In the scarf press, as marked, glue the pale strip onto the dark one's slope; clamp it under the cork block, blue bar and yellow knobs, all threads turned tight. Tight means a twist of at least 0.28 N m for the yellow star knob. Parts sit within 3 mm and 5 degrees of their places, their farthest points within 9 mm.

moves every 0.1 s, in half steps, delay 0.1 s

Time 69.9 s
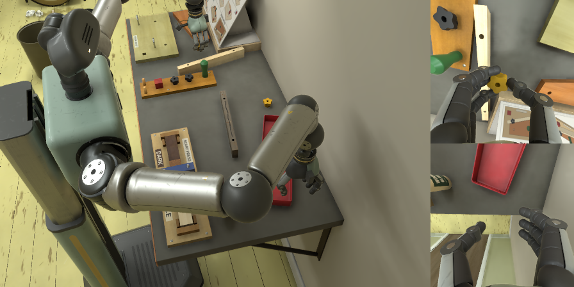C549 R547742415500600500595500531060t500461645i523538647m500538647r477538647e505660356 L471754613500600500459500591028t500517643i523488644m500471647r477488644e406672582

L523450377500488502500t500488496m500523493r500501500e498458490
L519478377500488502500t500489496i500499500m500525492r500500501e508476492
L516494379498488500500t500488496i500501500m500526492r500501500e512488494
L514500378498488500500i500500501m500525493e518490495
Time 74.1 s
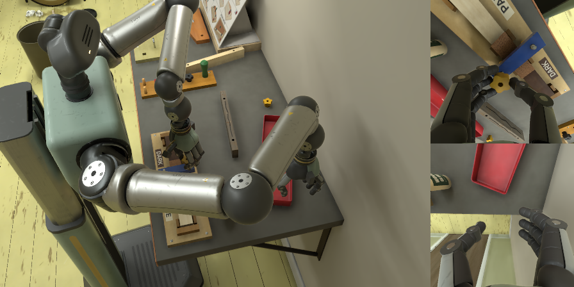C549 R547742414500600500595500531060t500461645i523538647m500538647r477538647e505660356 L464753454500600500419500558029t500521645i523485646m500475647r477485645e467650521

L496510500m500512497r500499500
L496510502t500494498i500499500m500511497
L496506502
hold
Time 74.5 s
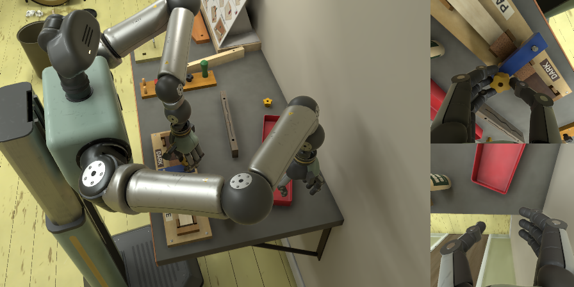C549 R547742414500600500595500531060t500461645i523538647m500538647r477538647e505660356 L464755454500600500419500558029t500522645i523485645m500475647r477484646e468652520

Lt500493498m500514496
Lt500492497i500501500r500501499
L496500502500504500500t500491497
L498500502500542502500m500514496r500501500
L498500504502586502500t500490497m500515496e496490498
L500500504502608500500i500501500
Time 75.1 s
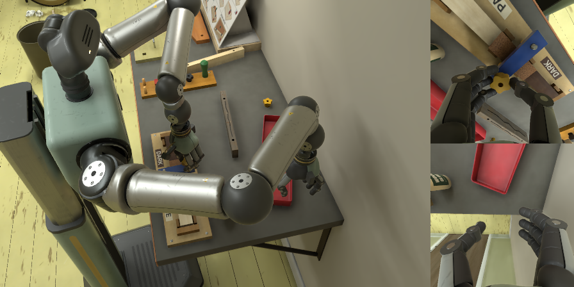C549 R547742414500600500595500531060t500461645i523538647m500538647r477538647e505660356 L464755454500600500426500568029t500521645i523485645m500475647r477485645e468652520

L500500504500612500500m500513497e494484496
L500500502500614500500t500491498
L500500502500614500500
L502502502500612500500t500493498i500499500m500512497e492484492
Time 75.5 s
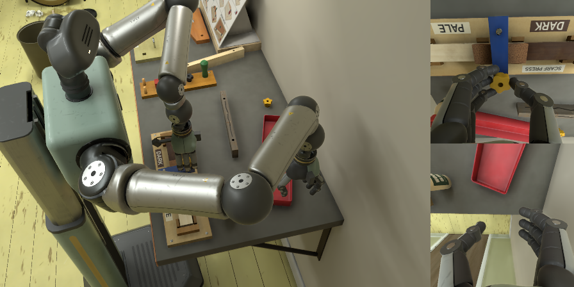C549 R547742414500600500595500531060t500461645i523538647m500538647r477538647e505660356 L465755454500600500499500600029t500521645i523486645m500475647r477485645e467648519

L502502500502612500500t500494498r500499500
L500500500502614500500t500495498i500498500m500511497r500498500
L500500500500612500500
L500502500500614500500m500513497r500499500e494484490
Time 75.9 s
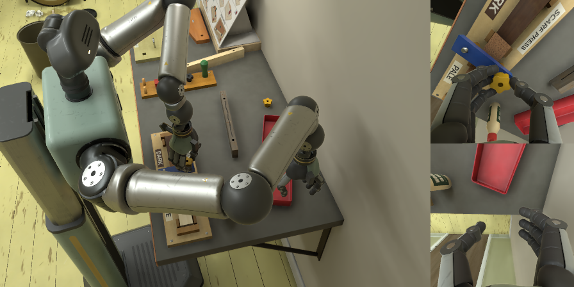C549 R547742414500600500595500531060t500461645i523538647m500538647r477538647e505660356 L465755454500600501573500568029t500522645i523485645m500474647r477484645e466645517

L500500498500614498500t500492498i500501500m500514497r500501500
L500500498500614498500t500489497i500502500m500516496r500503500
L500500498500612500500t500488496i500503499r500503499e492484488
L498500498500612500500t500489496m500515496
